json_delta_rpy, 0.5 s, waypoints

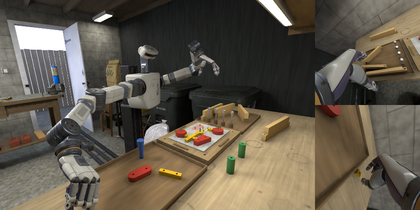R 379 -926 41, 16 -56 -82, 99 11 12, 17, tips 15 24 124, 15 69 125, 6 43 74, -10 40 66, -21 39 60. L 528 46 314, 0 0 -100, -100 0 0, 96, tips 15 12 123, 21 -106 124, 4 -106 125, -13 -107 122, -28 -104 102. Base. Camera 695 -1107 384, -43 87 -24, 90 44 -4

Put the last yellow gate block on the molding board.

{"right": {"position": {"x": -1.4, "y": 1.9, "z": -25.6}, "rotation": {"roll": -0.4, "pitch": -0.1, "yaw": -0.5}, "thumb": {"thumb_x": 0.1, "thumb_y": -0.2, "thumb_z": 0.0}, "index": {"index_x": 0.4, "index_y": 0.3, "index_z": -0.3}, "middle": {"middle_x": -0.1, "middle_y": -0.1, "middle_z": 0.0}, "ring": {"ring_x": 0.0, "ring_y": 0.0, "ring_z": 0.5}, "little": {"little_x": 0.3, "little_y": 0.7, "little_z": -0.4}}, "left": {"position": {"x": 0.0, "y": 0.0, "z": -0.4}}}
